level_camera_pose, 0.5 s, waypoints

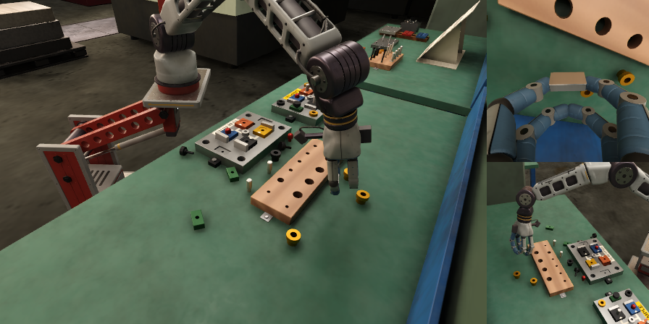R 227 410 469, 27 96 -1, 26 -6 96, 37, tips 19 -26 146, 18 27 146, -18 5 140, -18 -5 140. Base. Camera 503, 1 61 79, 100 -2 0
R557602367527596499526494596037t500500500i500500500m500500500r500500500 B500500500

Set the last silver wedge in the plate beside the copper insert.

R541601393502600499580499561022t500536484i500452473m500475484r500525484
